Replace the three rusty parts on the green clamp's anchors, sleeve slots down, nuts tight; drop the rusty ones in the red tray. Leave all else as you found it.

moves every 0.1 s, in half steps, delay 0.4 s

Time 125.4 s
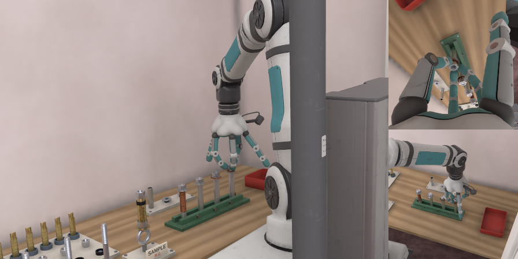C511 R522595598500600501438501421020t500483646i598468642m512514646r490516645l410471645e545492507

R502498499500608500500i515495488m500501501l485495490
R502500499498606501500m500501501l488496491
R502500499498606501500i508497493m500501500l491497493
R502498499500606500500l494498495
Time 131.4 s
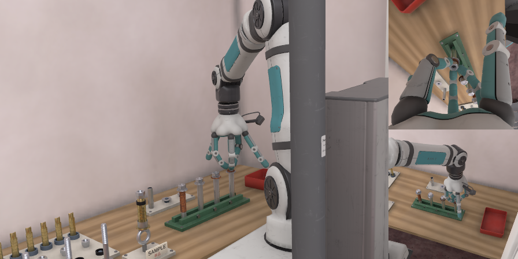C511 R522595598500600501451501413015t500485646i596469642m510513646r491512646l404469642e545492507

R503498500500548500500i499500501m501501500
R502498499501588502500t500499500r500500499
R502498499501606502500r499500499
R502498499500608500500t500497500i503499498m502502500r497502500l498499499
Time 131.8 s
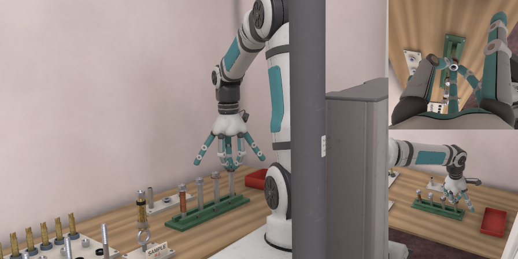C511 R522594598500600500503500400016t500484646i597468642m510514646r491513646l404469642e545492507

R502500499500606500500t500498500r497501500
R500500500498606501500
R500498500498608501500t500499500i505499497m500501500r499501500l496499497
R502498499500608500500t500499500i508498494l492498494
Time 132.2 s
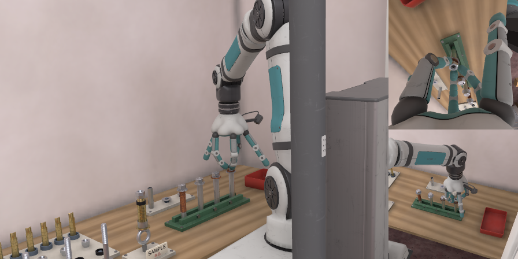C511 R522594598500600501443501418020t500483646i596468642m511515646r490515646l404469642e545492507

R502498499501606502500i510497492r500501500l493498495
R502500499501606502500t500499500i506498495l488496490
R502500499500606500500i505498496
R500500500500608500500i504499497
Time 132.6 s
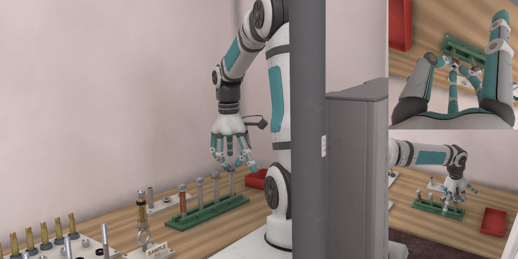C511 R522594598500600500401500484024t500480646i601467640m512516646r488516646l401468640e545492507

R500498500498608501500
R502498499498606501500i504499496l496499496
R502498499500606500500i504499496
R502498499501606502500
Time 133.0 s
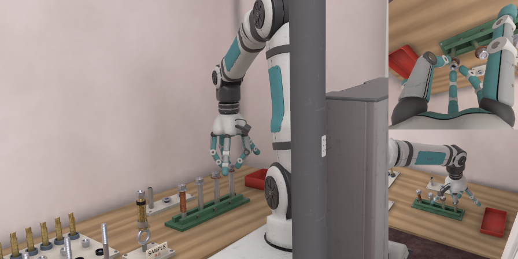C511 R522594598500600501420500559025t500479646i606466636m512517646r488517646l391465633e545492507

R502498499501606502500l496499496
R502500499500608500500
R500500500500608500500
R500498500501606502500
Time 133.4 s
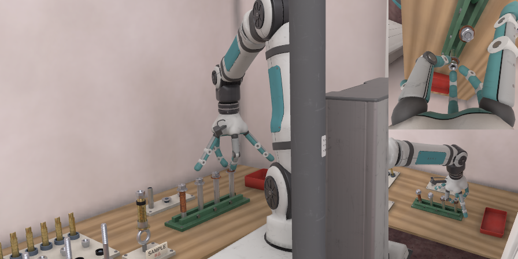C511 R522594598500600500487500599025t500479646i607465634m512517646r488517646l390464632e545492507

R502498499501606502500
R502498499500606500500
R502500499498606501500
R502500499501608502500
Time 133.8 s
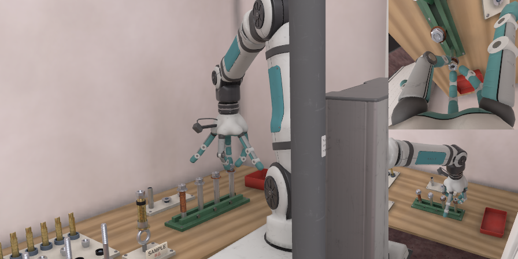C511 R522594598500600501562499578025t500479646i607465634m512517646r488517646l390464632e545492507

R502498499501608502500
R502498499500606500500
R500498500500606500500i505498495r500499500l497499497
R500500500500606500500t500504500m498497500r502497500
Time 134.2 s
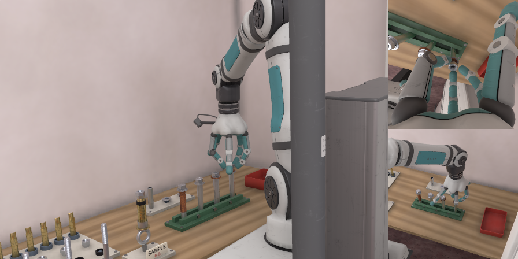C511 R522594598500600500599500510025t500479646i607465634m512517646r488517646l390464632e545492507

R502498499501606502500m497496500r503496500
R502498499501576502500t500504500
R502498499500532500500t500504500m497496500r500500499l498499498
Rt500501500m499499499r501498499
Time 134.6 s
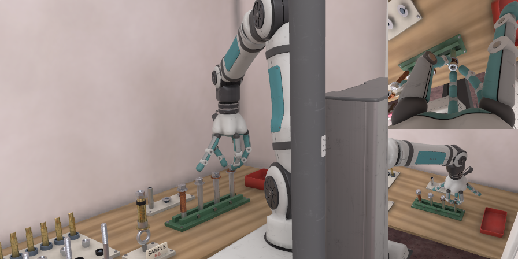C511 R522594598500600501577500436025t500479646i608465634m512517646r488517646l390464631e545492507

R500500500500500500500t500504497i503499497m497496497r504494497l499499499
R500500500500498500500t500508495i499500500m495493495r506491495l503501502
R500498500500468500500t500507496i496501503l506502505
R500498500500426500500i495501504m494494496l506502505
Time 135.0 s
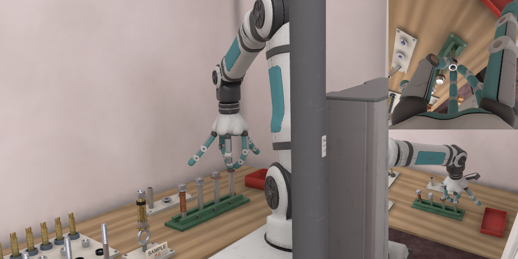C511 R522594598500600501542500409018t500484647i608465633m510513647r489515647l389464631e545492507

R500498500500400500500t500507496i497501502l506502505
R500498500500392500500t500509495i499501501m494493495r507492495l506502505
R500498500500392500500t500510494i499501501m494491494r508491494l506502504
R500498500500394500500l505502503
